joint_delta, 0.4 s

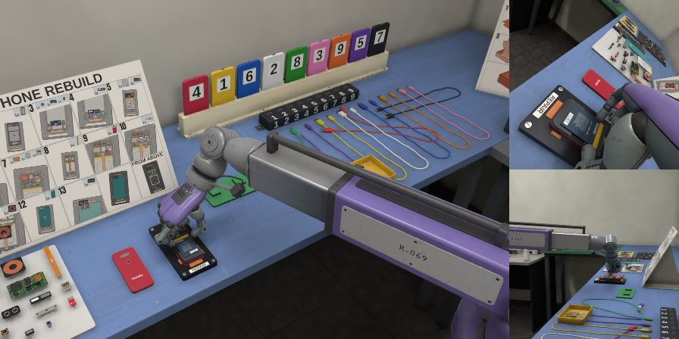R joints 24 86 156 36 -78 -78, 687 -158 21, -3 0 -100, 65 76 -2, 17, tips 17 21 105, 17 74 105, 7 32 70, -8 28 66, -17 31 56. Torso joints 592. Base. Camera 363 553 851, 18 -75 -63, -96 -26 3

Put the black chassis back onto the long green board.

R500503500499498502507t499497501i499504500m500502510r500501507l499501508 B500500500
